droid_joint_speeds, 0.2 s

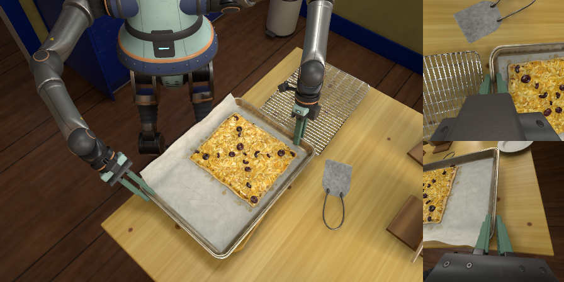R joints 87 20 -92 51 -62 50 -18, 661 -42 80, 33 62 -72, 67 -69 -29, 11. L joints -37 129 14 93 118 -46 62, 500 415 75, 28 0 -96, 69 -69 20, 13. Torso joints 352. Camera 1065 110 943, -55 3 -83, 6 100 0

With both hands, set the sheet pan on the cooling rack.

[0.24, 0.14, -0.42, 1.05, -0.45, -0.55, 1.10, 1.00, 0.60, -0.49, -0.50, 0.12, -0.14, -0.16, -0.45, 1.00, -0.002]
